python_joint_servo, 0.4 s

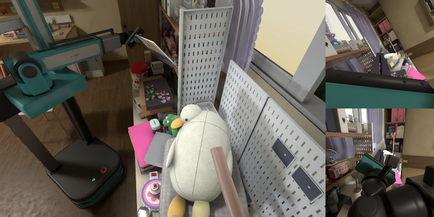R joints -78 88 102 -103 -110 126, 396 471 1223, 83 -51 23, -29 -74 -61, 4. Torso joints 665. Camera 1063 -222 1565, -46 59 -66, 81 59 -4
arm.servo_j([-1.370, 1.534, 0.102, -1.803, -1.925, 2.198])
arm.gripper.move(0.004)
torso.move(0.665)

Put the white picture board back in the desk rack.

arm.servo_j([-1.356, 1.575, 0.125, -1.803, -1.905, 2.430])
arm.gripper.move(0.000)
